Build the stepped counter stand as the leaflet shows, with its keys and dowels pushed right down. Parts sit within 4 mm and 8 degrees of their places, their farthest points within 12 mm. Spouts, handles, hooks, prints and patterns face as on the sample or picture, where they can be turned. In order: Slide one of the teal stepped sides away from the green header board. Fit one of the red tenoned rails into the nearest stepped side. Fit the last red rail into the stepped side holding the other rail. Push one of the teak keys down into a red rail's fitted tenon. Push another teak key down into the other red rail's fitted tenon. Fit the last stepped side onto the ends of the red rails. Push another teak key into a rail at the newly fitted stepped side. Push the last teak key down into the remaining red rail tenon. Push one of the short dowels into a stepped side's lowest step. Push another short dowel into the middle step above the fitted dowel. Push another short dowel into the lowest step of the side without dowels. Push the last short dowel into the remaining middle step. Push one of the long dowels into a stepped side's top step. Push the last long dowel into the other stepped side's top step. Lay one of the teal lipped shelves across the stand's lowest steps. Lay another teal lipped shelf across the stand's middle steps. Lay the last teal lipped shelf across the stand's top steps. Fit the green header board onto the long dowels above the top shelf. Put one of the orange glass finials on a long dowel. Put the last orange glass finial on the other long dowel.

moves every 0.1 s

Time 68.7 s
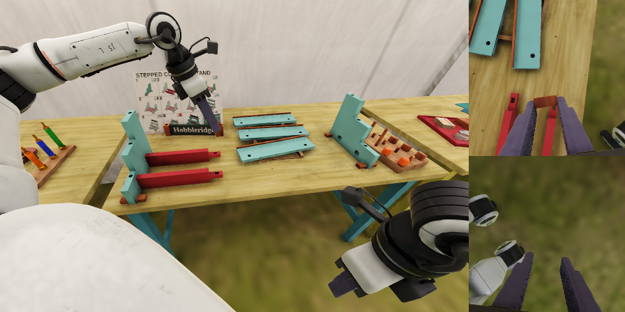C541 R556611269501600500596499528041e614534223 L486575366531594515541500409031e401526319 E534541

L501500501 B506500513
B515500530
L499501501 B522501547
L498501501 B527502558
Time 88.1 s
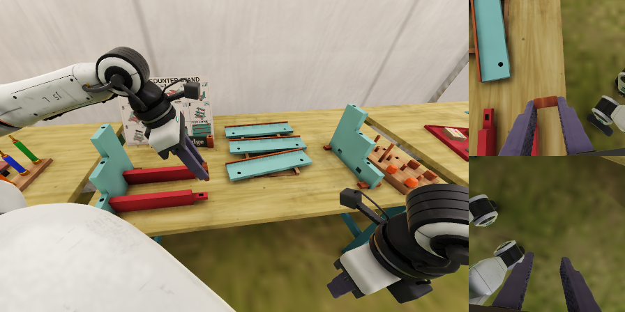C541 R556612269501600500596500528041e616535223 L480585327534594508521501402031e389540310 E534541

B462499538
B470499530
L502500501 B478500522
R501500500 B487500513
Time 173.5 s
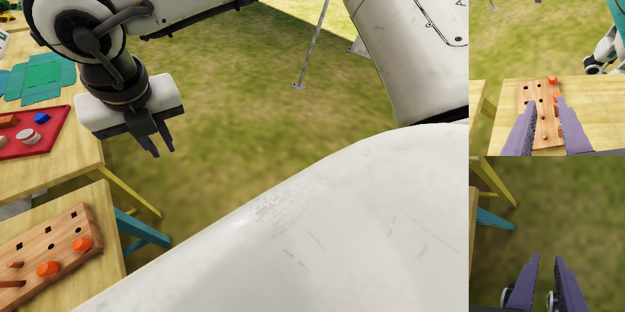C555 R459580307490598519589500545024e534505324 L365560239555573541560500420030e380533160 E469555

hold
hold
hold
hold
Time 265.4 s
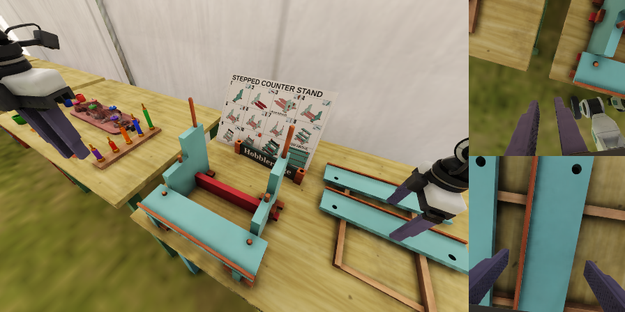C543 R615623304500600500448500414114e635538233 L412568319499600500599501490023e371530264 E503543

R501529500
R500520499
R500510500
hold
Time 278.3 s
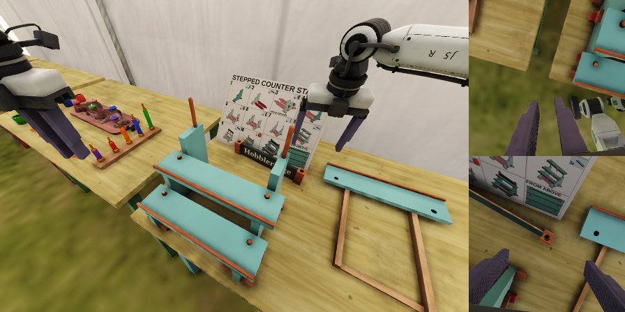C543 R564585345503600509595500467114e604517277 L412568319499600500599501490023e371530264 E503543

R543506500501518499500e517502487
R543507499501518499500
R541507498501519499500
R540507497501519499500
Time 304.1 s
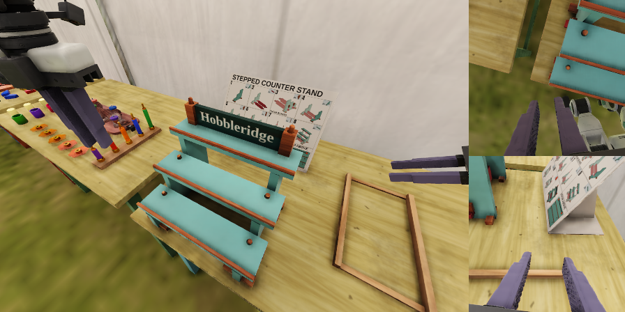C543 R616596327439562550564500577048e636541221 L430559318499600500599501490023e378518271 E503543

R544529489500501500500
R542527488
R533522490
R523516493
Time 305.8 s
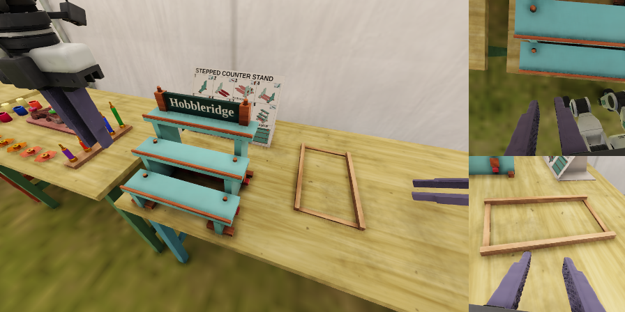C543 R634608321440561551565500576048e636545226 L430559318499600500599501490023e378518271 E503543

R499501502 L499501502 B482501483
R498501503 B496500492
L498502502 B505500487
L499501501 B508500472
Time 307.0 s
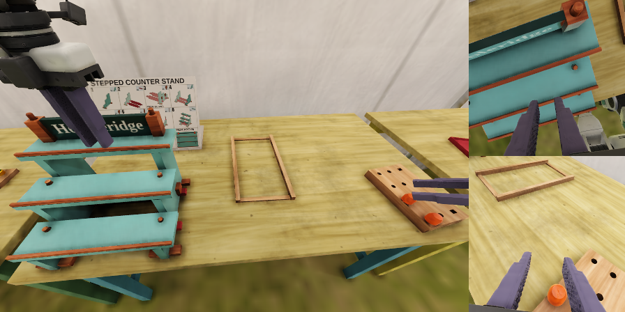C543 R634608320440561551565500576048e636545226 L430559318499600500599501490023e379518271 E503543

L500500500 B510499454
B507500467
R499500500 L498500499 B504500481
R499500501 L498500499
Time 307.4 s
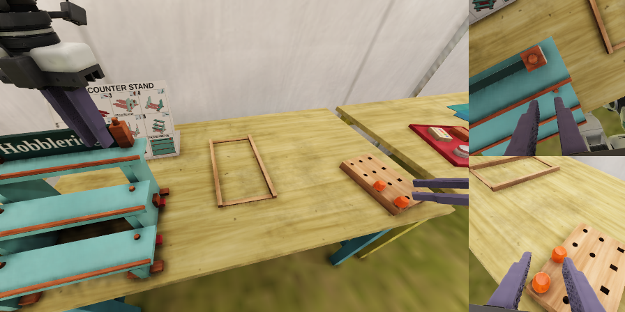C543 R634608320440561551565500576048e636545226 L430559318499600500599501490023e378518271 E503543

R499500502 L499500499
hold
hold
R500500500
hold
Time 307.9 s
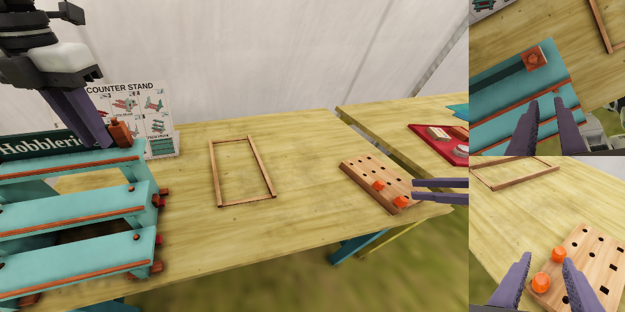C543 R634608321440561551565500576048e636545226 L430559318499600500599501490023e378518271 E503543

hold
R500504500 L494506494
R501508499 L487512488
R500506499 L479519482
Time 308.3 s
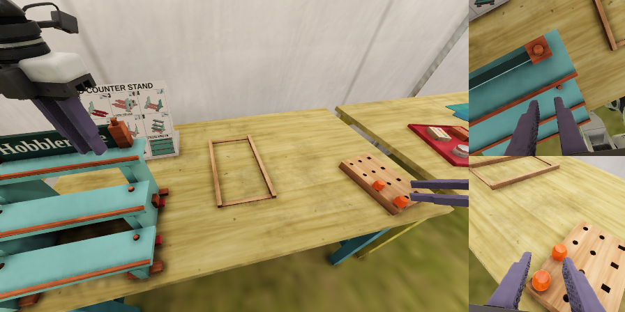C543 R634610321440561551565500576048e636545227 L426563314499600500599501490023e376520268 E503543

L474524477
L472527474
L473526475
L478520481
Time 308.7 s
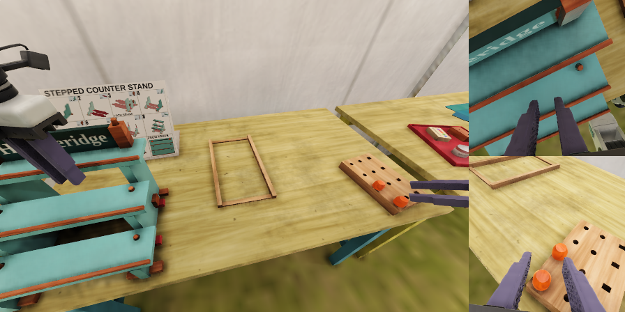C543 R634610321440561551565500576048e636545227 L414574304499600500599501490023e366529254 E503543

L485514486
L493507493
hold
hold
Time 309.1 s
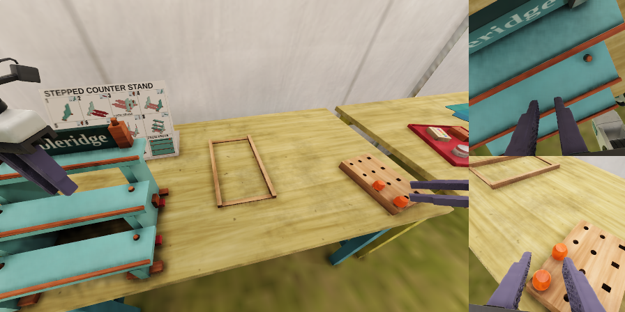C543 R634610321440561551565500576048e636545227 L411576301499600500599501489023e364533248 E503543

R499508499
R499516499
R499522500
R499525500
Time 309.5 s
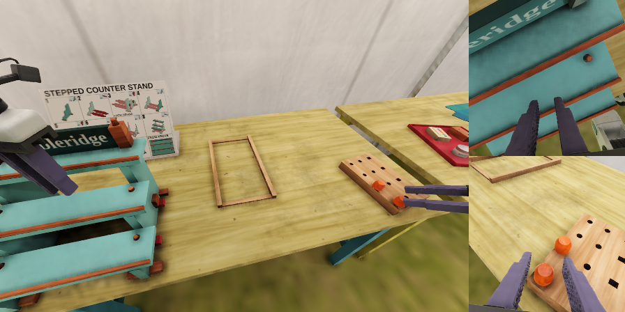C543 R634618321440561551564500576048e635547228 L411576301499600500599501490023e364532248 E503543

R499522500
R500515500
R501508499
hold
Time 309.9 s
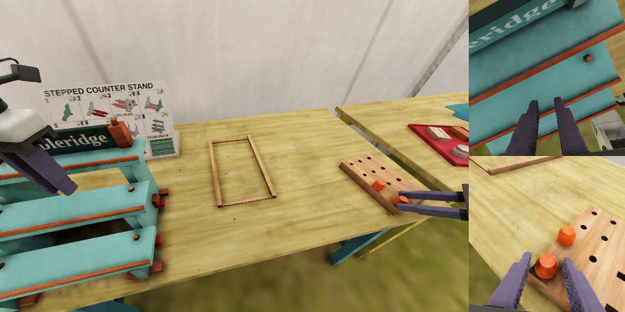C543 R634624320440561551564500576048e635550231 L411576301499600500599501490023e364532248 E503543

R500500500
R500499500500501500476
hold
R500500500500500500500
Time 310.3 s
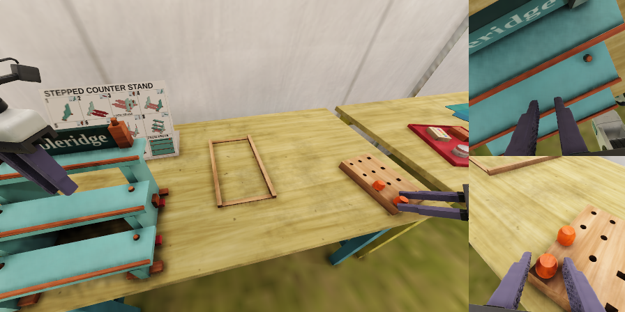C543 R634623320440561552565500576048e635550230 L411576301499600500599501490023e364532248 E503543

hold
hold
hold
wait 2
R500490500 L506493507
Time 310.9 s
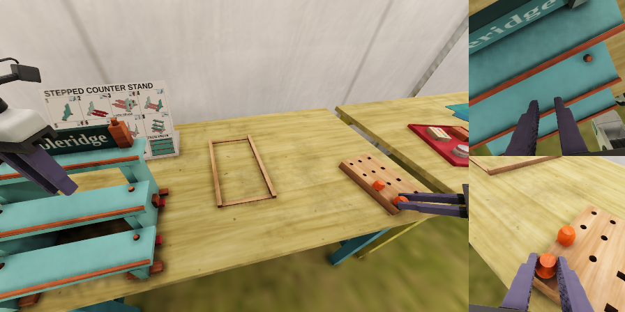C543 R634623320440561551565500576030e635550231 L412576302499600500599501490023e364532248 E503543

R497481500 L514486514
R485479501 L522478522
R470481502500499500500 L528473527
R458481502 L532472530e524474537
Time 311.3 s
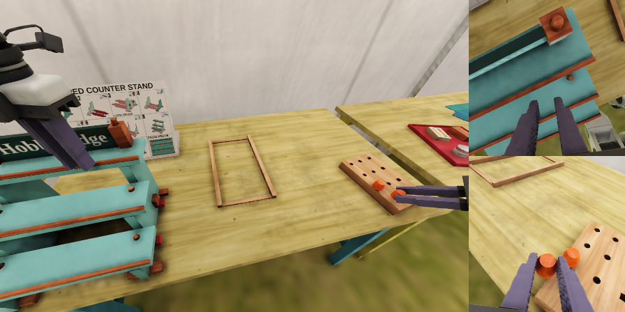C543 R625614321440562551565500576030e636545224 L422566312499600500599501490023e370526261 E503543

R452480502 L533472530e527473534
R449480502500499501500 L533473530e530469529
R448480502 L532474532e533465524
R448481502 L527476536e535470522
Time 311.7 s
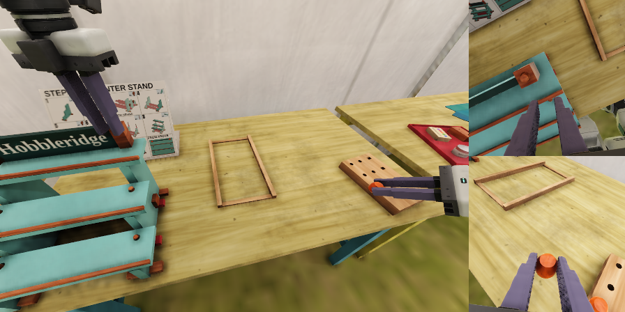C543 R602606322440562550564500577030e636541217 L437554325499600499599501490023e384512274 E503543

R449480503501499501500 L521481539e536475520
R449480502500498501500 L506490541e529485517
R448481502 L489498541
R448481503500499500500 L472508537
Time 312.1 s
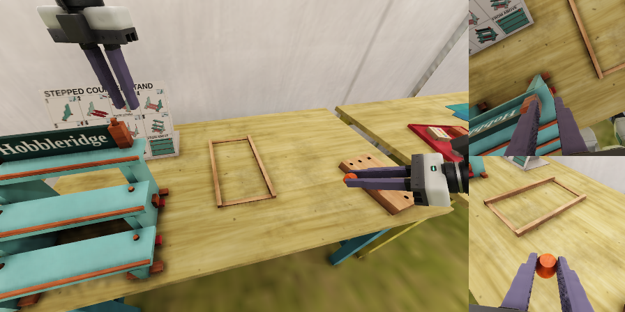C543 R579597324439562549563500578030e636541218 L437550343499600499599501490023e398505283 E503543

R448481502 L462516532
R448481502500499501500 L457521525
R448481502500499501500 L455524518
R448481502500499500500 L455528512
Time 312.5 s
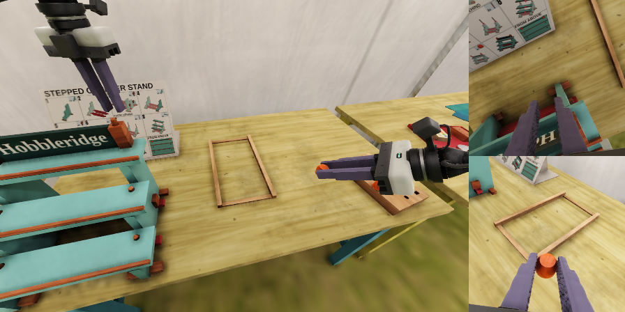C543 R557589325438562549562500579030e636543226 L419560353499600500599501490023e396511285 E503543

R448481502500499500500e495500533 L456530508
R449482502500498501500 L457531505
R449482502 L460530502
R449482502500499501500 L469525500
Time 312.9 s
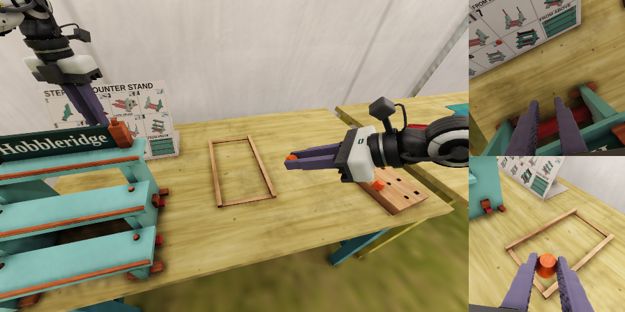C543 R534581327437561547560500580030e633543241 L401573355499600500599501490023e390518283 E503543

R448481503500499500500 L478518499
R448482502500498500500 L489509499
R448483502500497501500e472492545
R449483502500497501500 L500500500
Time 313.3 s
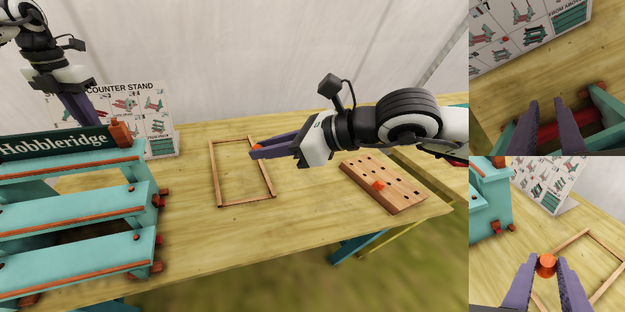C543 R511573328435561545557500582030e623541262 L397576355499600500599501490023e387520281 E503543

R449483501500496500500
R448482501500494500500
R448480502500494501500
R449480502500496501500e459486530
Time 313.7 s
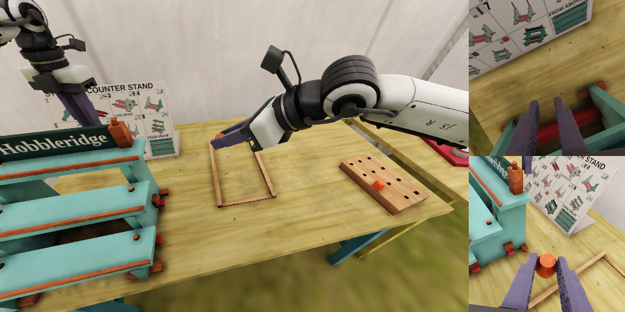C543 R488565329432562539550500587030e607537279 L397576355499600500599501490023e387520281 E503543

R449480502501497501500e458484526
R449481502
R449481502
R449482501500499500500
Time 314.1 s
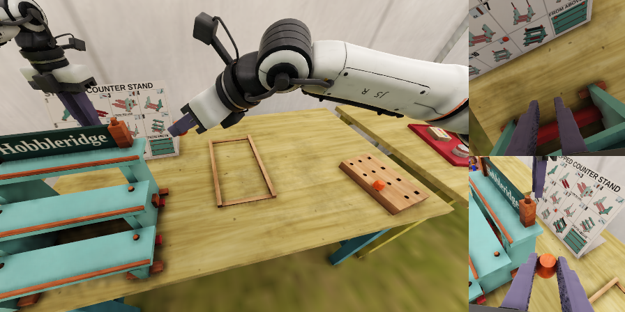C543 R465557330431561538548500588030e587530290 L397576355499600500599501490023e387520281 E503543

R449482502
R449483502
R451483501
R460487501
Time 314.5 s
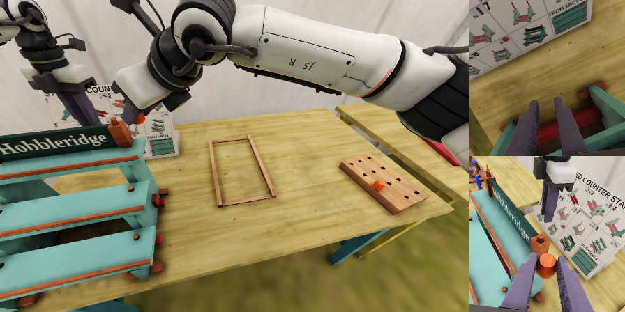C543 R444549331431562537547500588030e565525294 L397576355499600500599501490023e387520281 E503543

R472490501
R486494501
hold
hold
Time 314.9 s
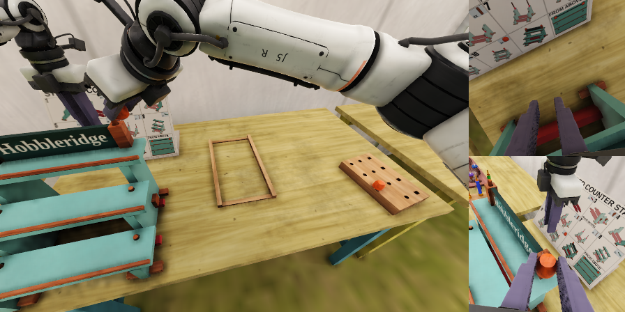C543 R438547332431561538548500588030e557523294 L397576355499600500599501490023e387520281 E503543

hold
hold
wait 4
R492501504
R484502508
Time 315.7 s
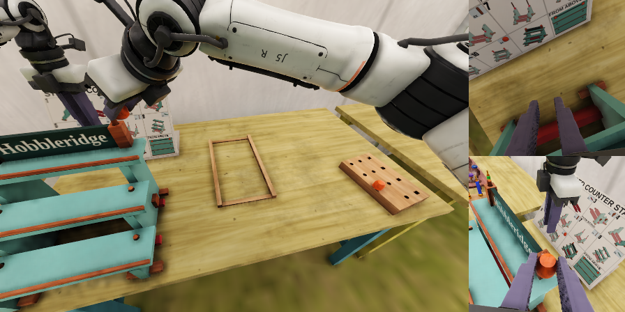C543 R437548332431561538548500588030e556523294 L397576355499600500599501490023e387520281 E503543

R480503509 L499500500
R480502510
R486504507
R492506504
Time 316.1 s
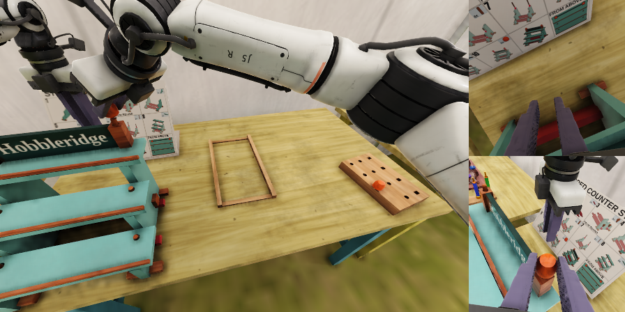C543 R429549336431562537547500588030e547524293 L397576355499600500599501490023e387520281 E503543

R497508502
R499508500
R500506500
R501506500
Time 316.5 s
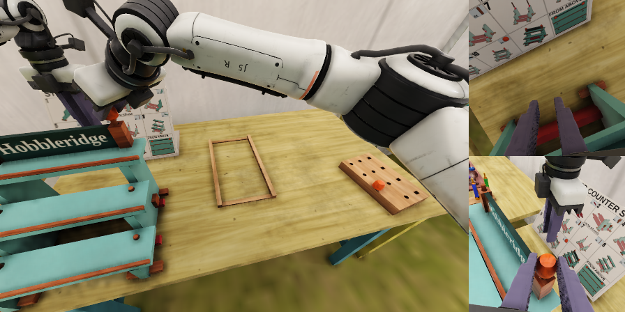C543 R428551337430560538548500588030e547525294 L397576355499600500599501490023e387520282 E503543

hold
hold
R502499500500500499500
R504493499500500500500
